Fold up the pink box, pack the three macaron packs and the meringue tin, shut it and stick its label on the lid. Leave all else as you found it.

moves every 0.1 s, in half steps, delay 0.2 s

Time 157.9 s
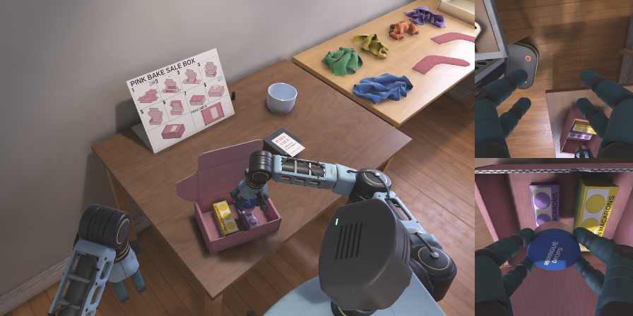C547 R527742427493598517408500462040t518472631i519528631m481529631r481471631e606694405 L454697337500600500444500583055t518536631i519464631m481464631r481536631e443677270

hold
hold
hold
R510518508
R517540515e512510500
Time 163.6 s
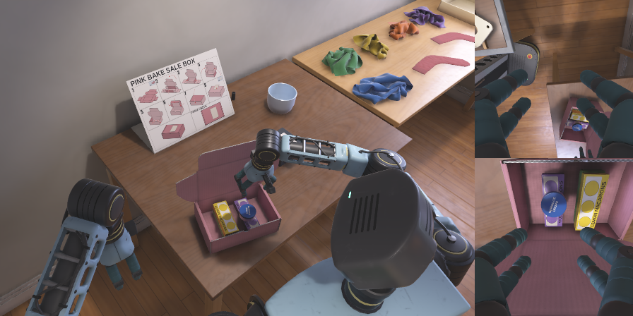C547 R529724429492598517407499462056t518464631i519536631m481536631r481464631e610675406 L454680338500600500443500582055t518536631i519464631m481464631r481535631e442660271

R585486503447570531500t500512500i500488500m500488500r500512500 L533534593488422451500t500488500i500512500m500512500r500488500
R585482510445572533500t500512500i500487500m500488500r500512500 L533532593483418451500t500489500i500512500m500512500r500488500
R578474519444572531500t500503500i500494499m500495499r500505499 L532528591480418453500t500497499i500506499m500505499r500494499
R571460540444572531500t500510496i500483494m500483494r500517494 L527524592477416456500t500489496i500517494m500517494r500483494
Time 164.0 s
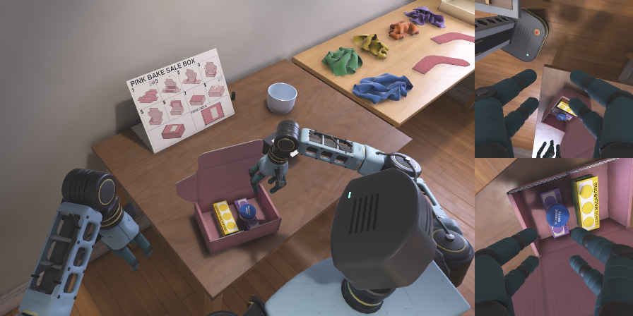C547 R541722429479598497402479499029t518478631i519523631m481524631r481477631e626680404 L459685351526597499419522554029t518522631i519476631m481477631r481523631e439661282

R563446562445570533500t500502500i500495499m500496499r500504499 L526522593473416458500t500498499i500504499m500504499r500496499
R559436581445570533500t500511496i500484494m500484494r500516494e540492491 L522522595472416459500t500489497i500516494m500515494r500485494
R553432592445570533500t500499502i500504503m500503503r500497503 L519522594467418459500t500502503i500497503m500497503r500504503
R545438597445572533500t500504499i500494498m500493498r500506498 L517522594464418461500t500497499i500506498m500506498r500494498e500512557
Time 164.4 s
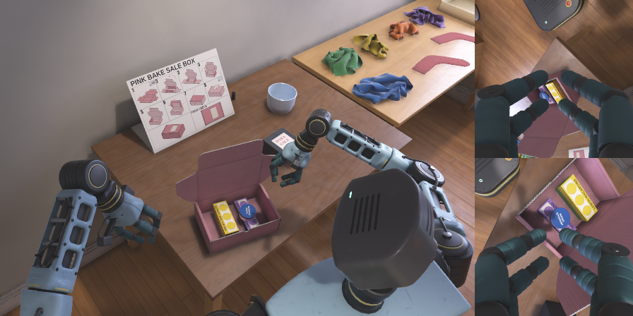C547 R552715435456588480417469546009t518486629i519511629m481512629r481488628e637681401 L464689366549587503413548508010t518514629i519488629m481488628r481511628e438664292

R535450596447572531500t500495502i500507503m500507503r500493503 L516522592461420461500t500504502i500495503m500494503r500506503e503510557
R520470591447572531500i500506502m500505502r500494502 L511522592459420462500t500503501i500495502m500495502r500505502
R505488579450568529500t500497502 L508524592458420463500m500494503
R481500552465550522500 L504524592456422464500
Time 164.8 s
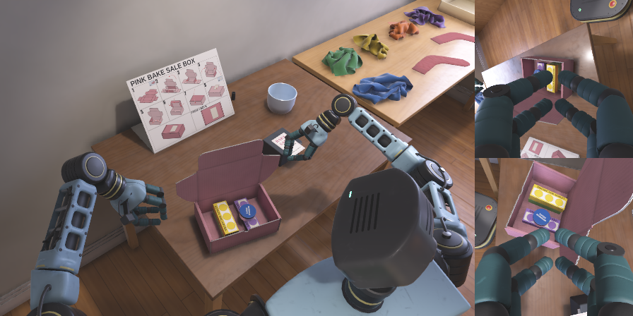C547 R558705451432570478449477583006t518487630i519510629m481510629r481490629e639680401 L467693382564576512433562459006t518513630i519491629m481490629r481510629e439666302

R462502522480528513500 L501524592456422464500i500498501r500502501
R442500494 L498526591453422463500
R437500479 L495528589453422463500
R451500479 L492528588453422463500e515508550
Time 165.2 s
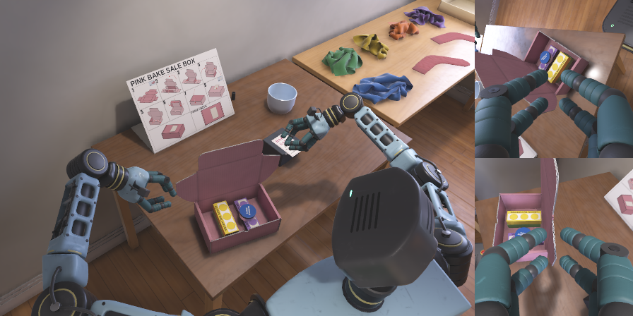C547 R555704460420557485475490596014t518485631i519515631m481515631r481485631e635682401 L468697398571567522472556422013t518515631i519486631m481485631r481515631e441669311

L490528589455422462500
L494524587455422462500
R500498496 L501522580456426464500
L518518569468446473500
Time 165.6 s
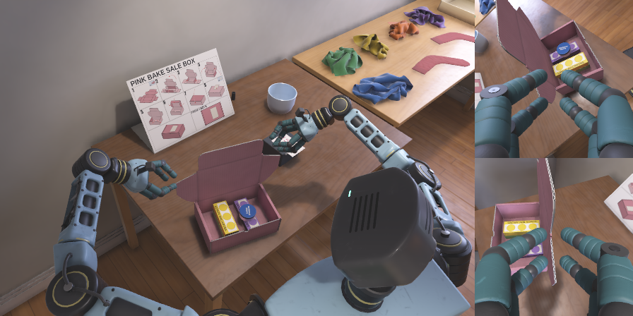C547 R547705458419557485476491597014t518485631i519515631m481515631r481485631e633683402 L467701414571560536520532407014t518515631i519485631m481485631r481515631e443671319

L535512556483468485500
L554506544
L565500535
L552498522500498500500
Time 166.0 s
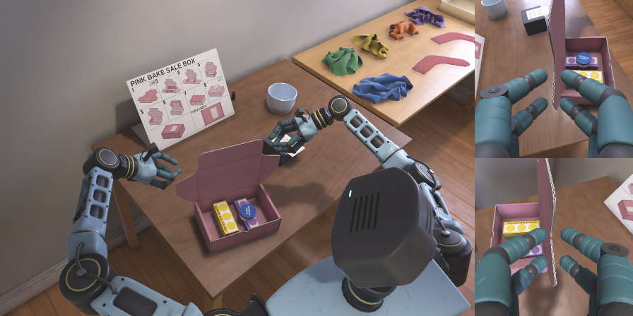C547 R547705458419557485476490597014t518485631i519515631m481515631r481485631e633683402 L470705425568557545549511413014t518515631i519485631m481485631r481515631e446672325

L530498510
hold
L503498498
hold
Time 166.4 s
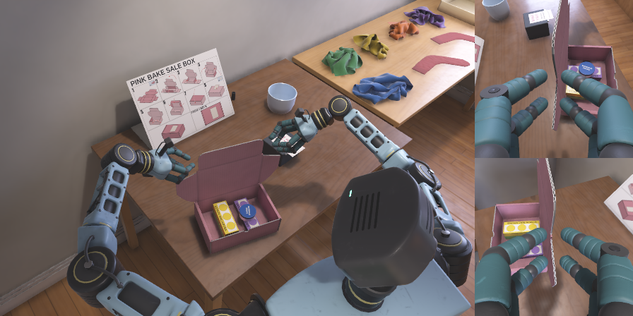C547 R547705458419557485476490597014t518485631i519515631m481515631r481485631e633683402 L478705429568557546550510414014t518515631i519485631m481485631r481515631e447672327

hold
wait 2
R500500496 L503498498
hold
hold
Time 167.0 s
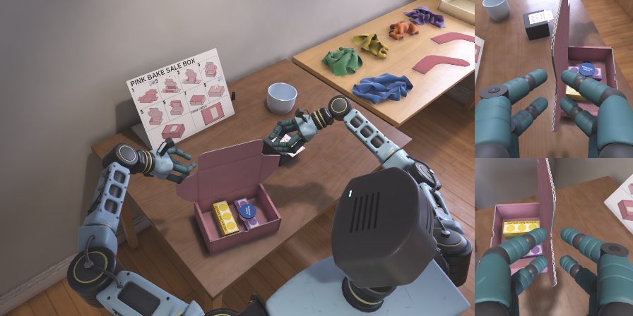C547 R547705458419557485476490597014t518485631i519515631m481515631r481485631e633683402 L478705429568557546550510414014t518515631i519485631m481485631r481515631e447672327

hold
R479498490 L523498507e506494517
R458498482 L542498518
R443498474 L557498523
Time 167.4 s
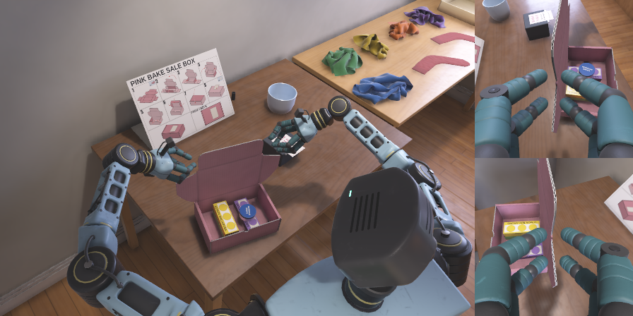C547 R547705457419557485476490597014t518485631i519515631m481515631r481485631e633683402 L478705429568557546550510414014t518515631i519485631m481485631r481515631e447672327

R441498474503500501500 L560500524
R444498471506498501500 L558498520505504504500
R450500470511492502500e479498504 L552498512513510509500
R471502469530478507500 L538500497530524521500
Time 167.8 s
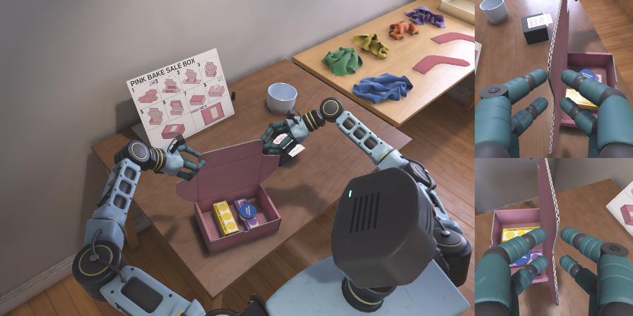C547 R538705454419557486475490596014t518485631i519515631m481515631r481485631e629684402 L487705433568557546550510414014t518515631i519485631m481485631r481515631e450672331

R490504469552462512500 L527504483546538532500
R506508468568452514500 L519508474559548541500e491514482
R511512469575446514500 L514514470563554543500e491516478
R514516470578446515500 L514518470564556545500
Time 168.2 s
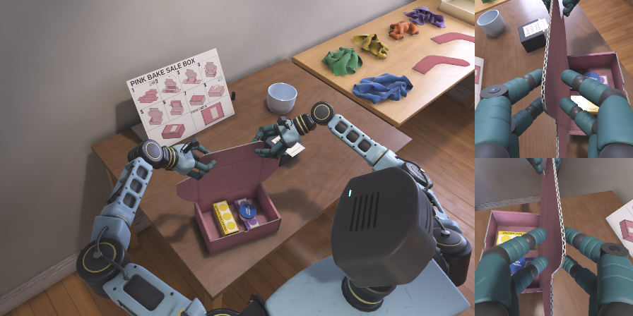C547 R533705450419557486463471588014t518485631i519515631m481515631r481485631e630686402 L493705433567557547534532412014t518515631i519485631m481485631r481515631e449673330

R513520473578444515500 L511522472564556545500
R511526476578444515500i500498500r500501500 L509526477563556548500i500503499
R508528483576444516500r500502500 L506530484563554548500r500497499
R504532488578444515500i500494499r500503500 L505534490563554548500i500507498r500496499
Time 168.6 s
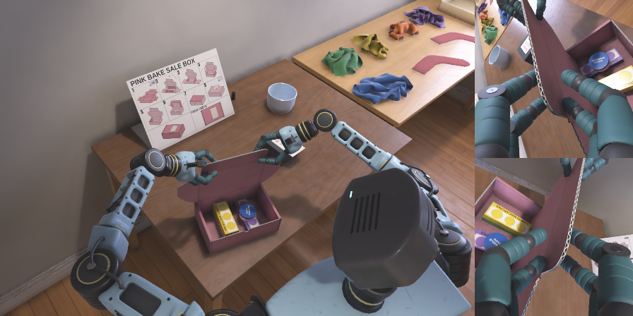C547 R535708445419557486445435552017t518485631i519519632m481515631r481483631e634689400 L495708428568557547496567426019t518515631i519481632m481485631r481518632e448677326

R502532492578444515500i500493499r500504500 L505532492564556545500r500495499e504522500
R501530494578444515500i500491498 L504530495565556546500i500509497
R505528497572448513500i500490497 L500528496558552544500i500510497r500495499
R519518504546468509500i500490497r500503499 L481516488536530527500i500511496
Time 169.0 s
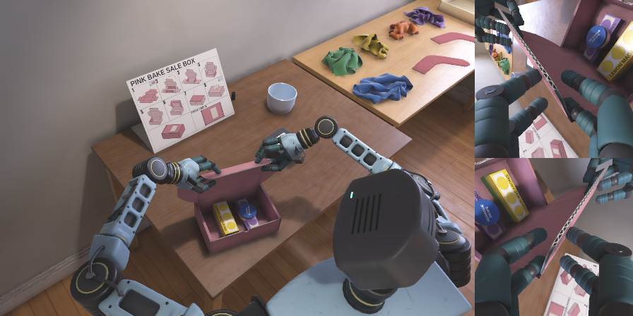C547 R536712443419557486443418500019t518485631i519520632m481515631r481484632e635692398 L496712426568557547458582461019t518515631i519480632m481485631r481517632e448681325

R538506516514490503500i500489497 L460504482507506507500i500511497r500496499
R556496536486510497500i500490497e517484504 L434496485485488491500i500510497
R565494554474518493500i500491497 L415492492476480484500i500509497r500498499
R562492565477514491500i500492497 L410492500479488490500r500499499
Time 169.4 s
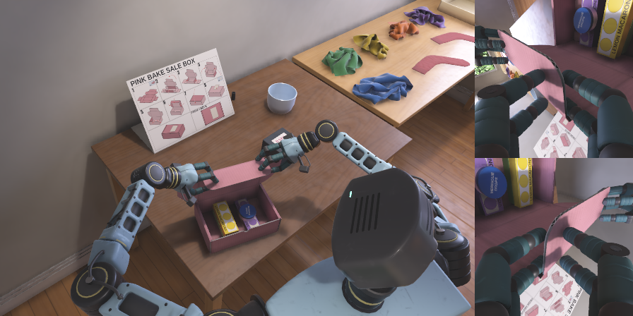C547 R539715444419557485449419472015t518485631i519516632m481515631r481486631e637693397 L493715425568557547443581484015t518515631i519484631m481485631r481514631e447682322

R553494561490498492500r500499500 L419492504490504499500
R536492546519468493500i500500499r500498500 L444492505510534520500i500500501r500502500e519480549
R521490529546440494500i500505501 L465490505527562539500i500495502r500503501
R511488517565418494500i500506502 L483490503539582551500i500494502
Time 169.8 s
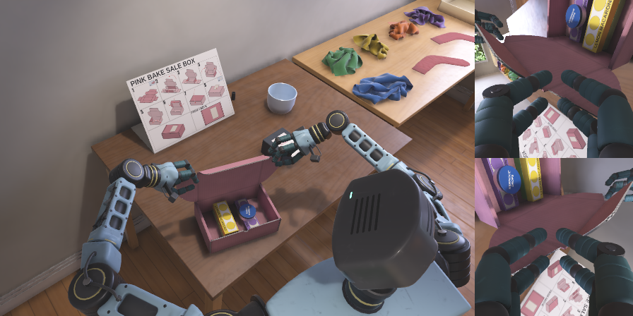C547 R549714454421559483444419482007t518485631i519509629m481515631r481487631e634689400 L478714425568559544447581474007t518515631i519492628m481485631r481512630e448680325

R506488510572410494500 L489490502545590557500
R505490508576406492500 L490490504546594558500i500497501
R503490508577406494500 L492490503547594560500
R504490507577406494500 L491490501547594560500
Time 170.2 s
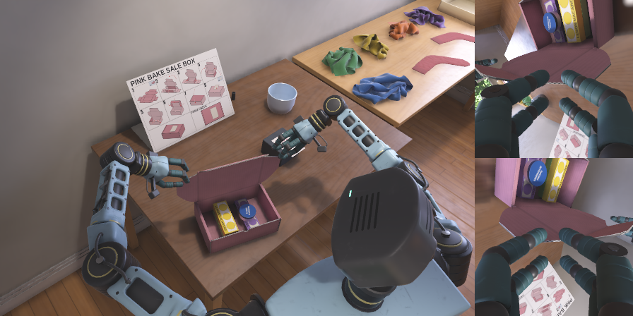C547 R551713458433569473461436434012t518485631i519514631m481515631r481485631e622681404 L474713426567569527425564520013t518515631i519486630m481485631r481514631e454675336

R504488507577406494500 L491490501547594560500e524462530
R507490507577406494500 L491490501547594560500
R504490507572410494500 L493490500545588557500
R505494504552436496500e502484503 L496494500533564541500
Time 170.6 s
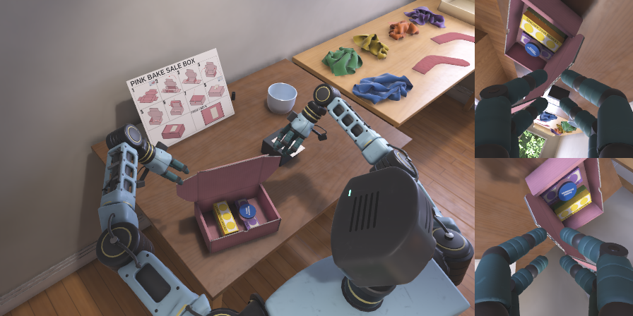C547 R552712459451583475504473404013t518485631i519514631m481515631r481485631e616675406 L472712426552584516436526572014t518515631i519485631m481485631r481515631e458670342

R503496501528464496500
L499498498
hold
hold
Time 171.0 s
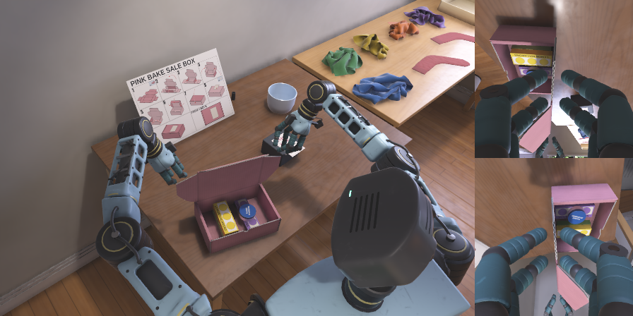C547 R553712461461591484537499407013t518485631i519514631m481515631r481485631e617673406 L471711427539591516461500592014t518515631i519485631m481485631r481515631e458668341

hold
R495512489504500502500 L510514494503502501500
R488530481505498504500 L517530494506502501500
R484544479507498503500 L521544496507502503500
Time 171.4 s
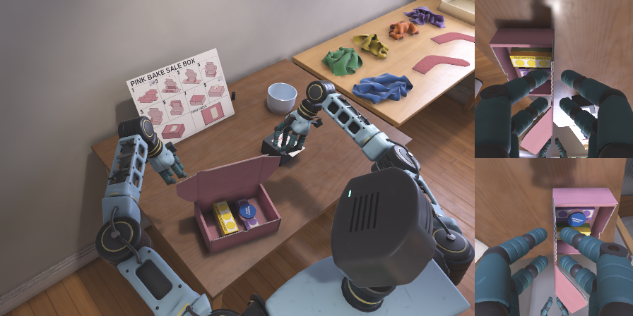C547 R553712461461591484538500408013t518485631i519514631m481515631r481485631e617673406 L471712427539591516462499593014t518515631i519485631m481485631r481515631e457668341

R481550481 L523550499
R478552483 L524552504
R477550486 L523550507
R485536491 L518536505
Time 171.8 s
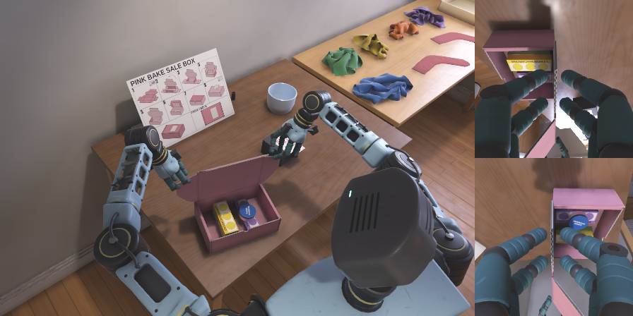C547 R550720458460591486539503408013t518485631i519514631m481515631r481485631e619678405 L474720427538591518463496593014t518515631i519485631m481485631r481515631e457672340

R494520494
hold
hold
hold
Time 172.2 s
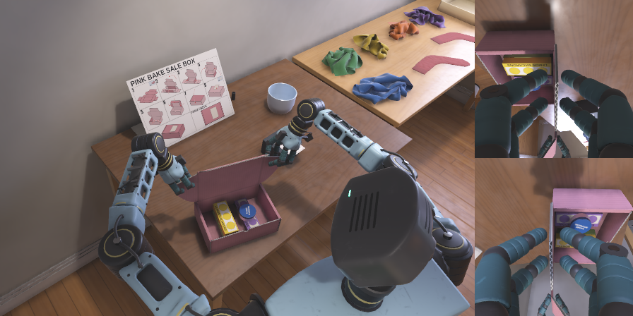C547 R547725457460591486539503408013t518485631i519514631m481515631r481485631e618680405 L477725428538591519463496593014t518515631i519485631m481485631r481515631e458675341

R501498497
Rt500506500i500496500m500496500r500505500 Lt500496500i500505500m500505500r500495500
hold
Rt500506500i500496500m500496500 Lt500495500i500505500m500505500r500495500
Rt500506499i500495500m500496500r500505500 Lt500495500i500505500m500505500r500495500
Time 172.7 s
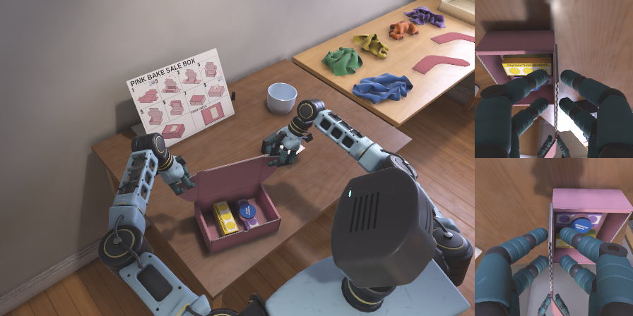C547 R547725457460591486539503408007t518489631i519512631m481512631r481488631e618680405 L476725428538591519463496593008t518513631i519488631m481488631r481512631e458675341

Rt500506499m500496500r500505500 Lt500495500i500505500m500505500r500495500
Rt500504500i500495500m500496500 Lt500495500i500505500m500505500r500495500
Rt501500500i500501500m500495500r500502500 Lt500499500i500502499m500502499r500498499
Rt500503498i500495498m500496498r500504498 Lt500496498i500507496m500507496r500493496
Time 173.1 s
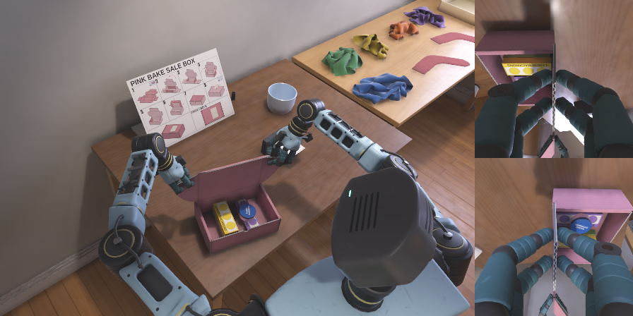C547 R547725457460591486539503408000t518493632i519509632m481509631r481492631e618680405 L476724428538591519463496593000t518508632i519492632m481492632r481508632e458675341

Rt500506497i500490496m500492496r500509496 Lt500493496i500512494m500512494r500488494
Rt500510495i500486493m500488493r500513493 Li500513493m500513493r500486493
Rm500488494 Lt500493496r500487494
R501498494500504500500i500487494r500512494 L501498494500496500500m500512494
R504498488497520502500t500508496m500489495 L506498487498480497500
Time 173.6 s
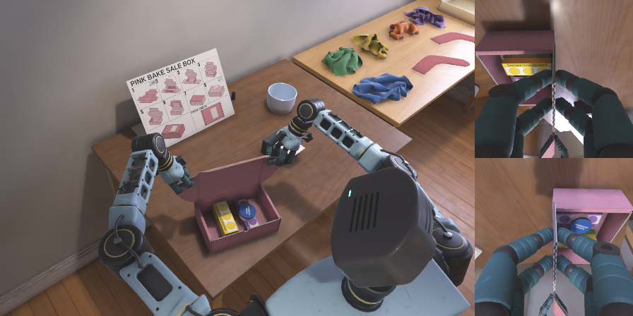C547 R547725457460591486539503408000t519494631i519508631m481507630r481493631e618680405 L477725428538591519463496593000t518507630i519493631m481493631r481507631e458675341

R508498476494546502500 L512498478496456493500i500511495e470500464
R509500466489566502500 L520500471494434490500
R508500460486578504500 L525500468494422487500
R502500458483580506500 L527500468494418483500
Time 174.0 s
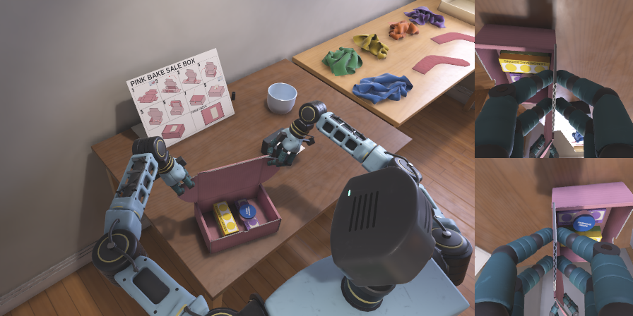C547 R548725455458590493519501402000t519494631i519508631m481508631r481493630e625683404 L478725426536590524445499584000t518508630i519494630m481493631r481507631e453675335

R498502459482582509500e556512484 L531500471495418482500
R494502461482582513500e549512483 L533502477496418479500
R490502461484582515500 L536502482499418477500
R485502462484582520500 L538502485501418476500
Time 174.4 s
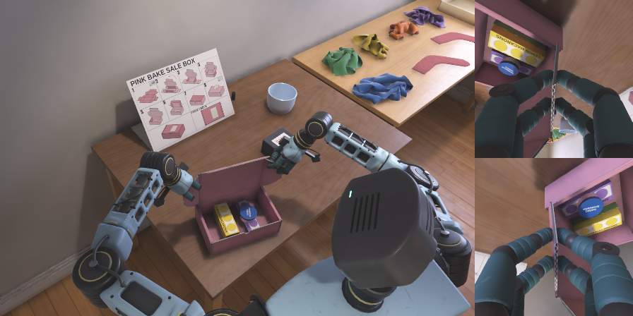C547 R548725449454588506473492404000t519494631i519507631m481508631r481493630e635686400 L482725422529588537413507549000t518508630i519494630m481493631r481507631e448675326

R480504465485582521500 L539504490504418476500
R478504469486582523500 L539504494508418476500
R475502471489580524500 L539504499510420475500
R479508471497570525500 L536508496518430479500e502516496
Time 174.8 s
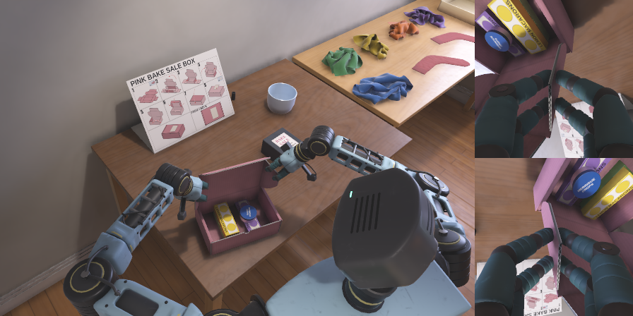C547 R546726444451584522434481428000t519494630i519508631m481508631r481493630e640689397 L487725420519585550402519505000t518508630i519493630m481493631r481507631e446676322

R489514467512550526500 L532514487527450490500
R501522461526530526500 L528522473536472501500
R509528459537514524500 L524530463542488511500
R513534456543504523500t500508497m500487493r500510495 L522536460546496516500
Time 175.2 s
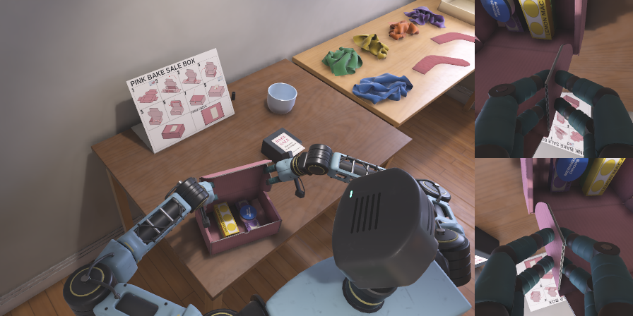C547 R544727439450576541417472451000t519494630i519508631m481508631r481494630e644693394 L492727418506576565407528477000t518507630i519493631m481492631r481507631e445679319

R515540460546498521500 L520540461546500521500
R516544462548496519500 L517544463546504521500
R515546464548496517500 L515546467546504523500t500494498i500512494m500514493
R515548467548494517500 L513550468546504523500
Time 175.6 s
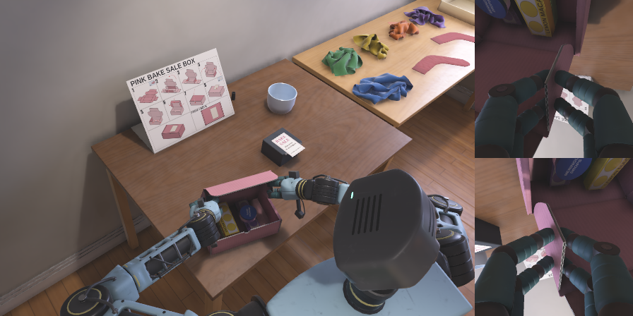C547 R546733433443557559419475446000t519494630i519509631m481508631r481494630e652699385 L495732412499557582405524482000t518507630i519493631m481492631r481507630e445687311

R513550468550494516500 L512550471547504525500
R512544474542494511500 L510544475537506521500
R507530481 L508530483524504516500
hold
